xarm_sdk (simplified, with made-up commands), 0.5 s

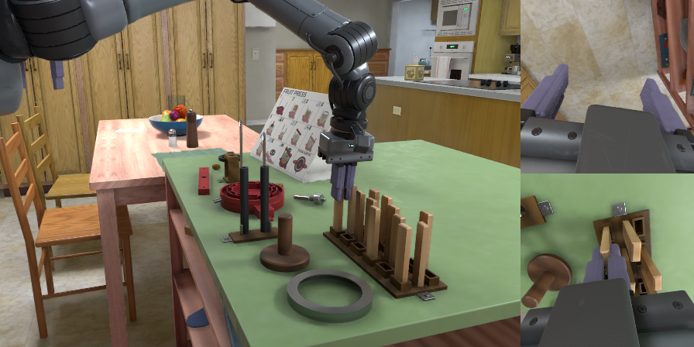R 264 -683 101, 10 6 -99, 47 -88 -1, 8. L 387 63 298, 0 0 -100, 0 -100 0, 94. Base. Camera -613 -698 380, 94 19 -27, 20 -98 0
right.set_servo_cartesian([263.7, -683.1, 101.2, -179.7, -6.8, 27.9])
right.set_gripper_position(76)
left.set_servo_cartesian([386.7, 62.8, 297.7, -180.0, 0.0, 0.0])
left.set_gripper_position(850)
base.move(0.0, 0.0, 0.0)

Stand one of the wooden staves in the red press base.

right.set_servo_cartesian([293.9, -653.7, 161.5, -179.9, -6.8, 37.6])
right.set_gripper_position(0)
left.set_servo_cartesian([386.8, 62.5, 298.0, -180.0, 0.0, 0.0])
base.move(0.1, 0.1, 0.0)
